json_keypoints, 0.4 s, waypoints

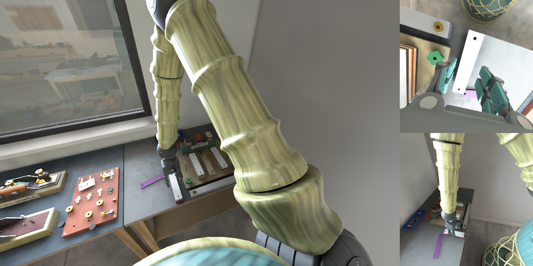R 572 -179 73, 0 0 -100, 21 98 0, 52. Base. Camera 122 -47 758, 65 -43 -63, -55 -83 0
{"arm": {"points": [571.8, -179.0, 192.5, 564.1, -214.4, 72.6, 579.1, -143.8, 72.5]}, "base": [0.0, 0.0, 0.000]}

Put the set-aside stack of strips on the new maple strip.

{"arm": {"points": [571.9, -182.0, 124.1, 564.1, -217.3, 4.2, 579.2, -146.7, 4.1]}}
